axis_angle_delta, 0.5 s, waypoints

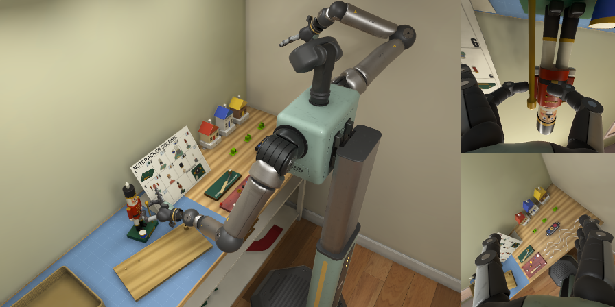R 401 -482 629, 63 -11 -77, -58 -73 -36, 126, tips 0 -75 145, 23 74 147, 0 74 147, -23 74 147. L 649 388 132, 95 29 -9, -29 96 1, 26, tips 0 23 129, 23 -103 129, 0 -21 131, -23 -102 129. Base. Camera -367 1024 1366, 48 -60 -64, -80 -60 -4

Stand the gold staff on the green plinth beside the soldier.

right position: 0.0 0.0 0.0
left position: -1.4 -1.5 0.4; gripper: 2.7; thumb: 0.0 0.0 0.1; index: 0.0 0.0 0.0; middle: 0.0 0.0 0.0; ring: 0.0 0.0 0.0
base: 0.0 0.0 0.0
